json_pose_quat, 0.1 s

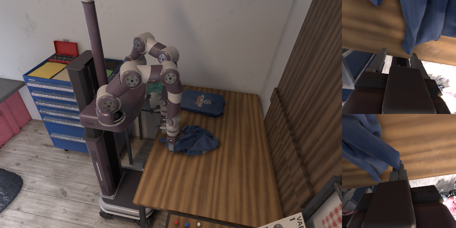R 342 -72 896, 0 -1 -100, 0 -100 1, 7. L 269 94 894, 0 1 -100, 0 -100 -1, 68. Base. Camera 476 -926 1865, -13 76 -64, 98 19 3
{"right": {"position": [0.342, -0.072, 0.896], "rotation": [0.003, 1.000, 0.001, -0.002], "gripper": 0.007}, "left": {"position": [0.269, 0.094, 0.894], "rotation": [0.004, -1.000, 0.000, 0.002], "gripper": 0.068}, "base": [0.000, 0.000, 0.000]}

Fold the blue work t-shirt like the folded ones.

{"right": {"position": [0.347, -0.076, 0.896], "rotation": [0.004, 1.000, 0.001, -0.001], "gripper": 0.006}, "left": {"position": [0.267, 0.081, 0.884], "rotation": [-0.001, -1.000, 0.000, 0.002]}}
